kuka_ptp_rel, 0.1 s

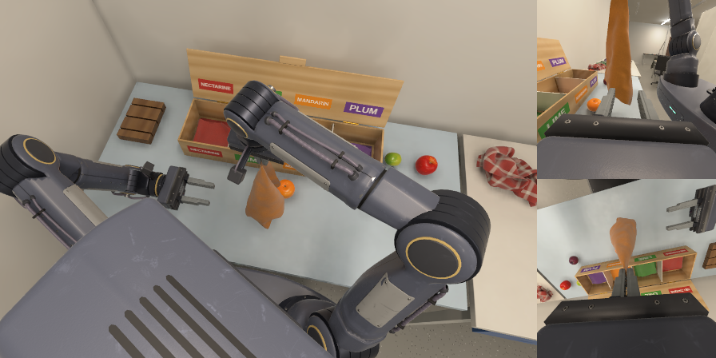R joints -26 24 32 88 -33 85 70, 374 21 381, 18 -2 -98, 13 99 0, 2. L joints 46 43 10 114 45 81 22, 342 172 190, 0 -100 0, -100 0 0, 40. Torso joints 567. Base. Camera 37 -58 1003, 42 8 -90, 19 -98 0

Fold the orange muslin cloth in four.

R: PTP_REL {A1 0.86, A2 -0.34, A3 0.73, A4 0.34, A5 0.22, A6 -0.52, A7 -3.96}
R: GRIP(0.0)
